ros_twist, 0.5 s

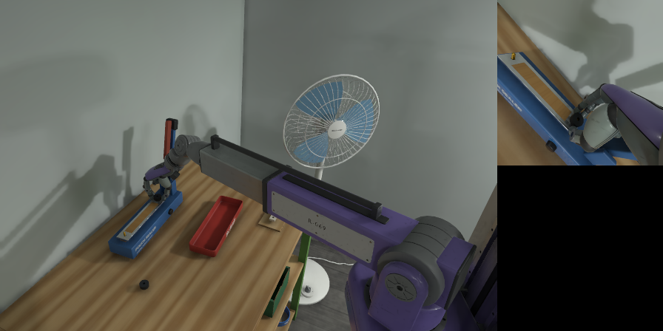R 715 -454 80, 0 1 -100, 99 -12 0, 25, tips 16 28 121, 24 67 123, 6 68 123, -8 28 66, -17 31 57. Base. Camera 385 493 860, 3 -83 -56, -100 -6 4

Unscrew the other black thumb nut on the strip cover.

twist: {linear: {x: 0.000, y: 0.001, z: 0.000}, angular: {x: 0.01, y: 0.01, z: -1.94}}
gripper: {position: 0.028}
thumb: {thumb_x: -0.002, thumb_y: -0.003, thumb_z: 0.000}
index: {index_x: 0.000, index_y: 0.000, index_z: 0.000}
middle: {middle_x: 0.000, middle_y: 0.000, middle_z: 0.000}
ring: {ring_x: 0.000, ring_y: 0.002, ring_z: 0.013}
little: {little_x: -0.002, little_y: 0.000, little_z: 0.020}
cmd_vel: {linear: {x: 0.000, y: 0.000}, angular: {z: 0.000}}
